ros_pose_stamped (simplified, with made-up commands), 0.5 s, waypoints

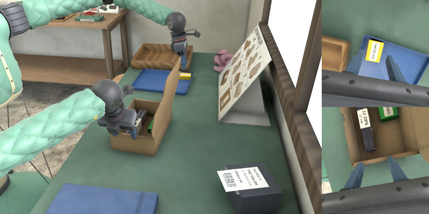R 733 -128 79, 1 45 -89, 100 -1 0, 54. L 808 490 74, 21 2 -98, 11 -99 0, 51. Base. Camera 1055 -878 650, -22 83 -51, 97 25 -1
right_pose: {position: {x: 0.7328, y: -0.1281, z: 0.0794}, orientation: {x: -0.690, y: -0.686, z: -0.165, w: 0.161}}
right_gripper: {position: 0.0542}
left_pose: {position: {x: 0.8082, y: 0.4896, z: 0.0739}, orientation: {x: -0.993, y: -0.053, z: -0.105, w: 0.003}}
left_gripper: {position: 0.0507}
base: {forward: 0.0000, left: 0.0000, turn_left: 0.000}

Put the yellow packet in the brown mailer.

right_pose: {position: {x: 0.7322, y: -0.1275, z: 0.0702}, orientation: {x: -0.692, y: -0.686, z: -0.160, w: 0.158}}
left_pose: {position: {x: 0.8088, y: 0.4896, z: 0.0668}, orientation: {x: -0.993, y: -0.052, z: -0.103, w: 0.007}}
left_gripper: {position: 0.0477}
base: {forward: 0.0001, left: -0.0001, turn_left: 0.000}
